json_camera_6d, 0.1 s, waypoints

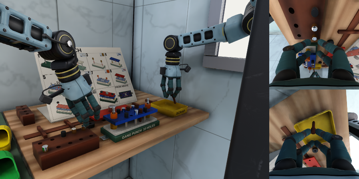R 156 22 811, -3 97 25, 32 25 -91, 8, tips 19 -14 130, 19 10 130, -19 6 130, -19 -5 130. L -138 83 544, 23 85 46, -66 -21 72, 16, tips 19 17 131, 19 -16 131, -19 -17 131, -19 16 131. Base. Camera 295, 3 -97 -25
{"right": {"position": [0.156, 0.022, 0.811], "rotation": [0.948, -0.050, 0.314, 0.317, 0.250, -0.915], "gripper": 0.008, "thumb": [0.019, -0.014, 0.130], "index": [0.019, 0.010, 0.130], "middle": [-0.019, 0.006, 0.130], "ring": [-0.019, -0.005, 0.130]}, "left": {"position": [-0.138, 0.083, 0.544], "rotation": [-0.714, 0.475, -0.515, -0.660, -0.210, 0.721], "gripper": 0.016, "thumb": [0.019, 0.017, 0.131], "index": [0.019, -0.016, 0.131], "middle": [-0.019, -0.017, 0.131], "ring": [-0.019, 0.016, 0.131]}, "base": [0.000, 0.000, 0.000]}

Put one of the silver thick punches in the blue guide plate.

{"right": {"position": [0.150, 0.048, 0.816], "rotation": [0.944, -0.042, 0.326, 0.326, 0.248, -0.912], "gripper": 0.000, "thumb": [0.019, -0.006, 0.127], "index": [0.020, -0.005, 0.123], "middle": [-0.019, -0.006, 0.124], "ring": [-0.019, 0.009, 0.123]}, "left": {"position": [-0.138, 0.096, 0.548], "rotation": [-0.713, 0.475, -0.515, -0.661, -0.210, 0.721], "gripper": 0.017, "thumb": [0.018, 0.017, 0.131], "index": [0.019, -0.016, 0.131], "middle": [-0.019, -0.017, 0.131], "ring": [-0.019, 0.016, 0.131]}, "base": [0.000, 0.000, 0.000]}
